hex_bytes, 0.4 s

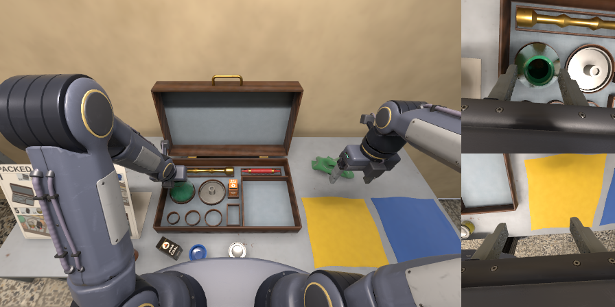R 333 498 304, 0 100 0, 100 0 0, 87. L -202 666 406, 0 93 37, 100 0 -1, 57. Base. Head 0 52. Camera 800, 0 78 62, 100 0 0

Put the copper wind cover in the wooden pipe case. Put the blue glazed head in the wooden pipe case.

8008008008008008003588037FD6998008008007AB800800800800800
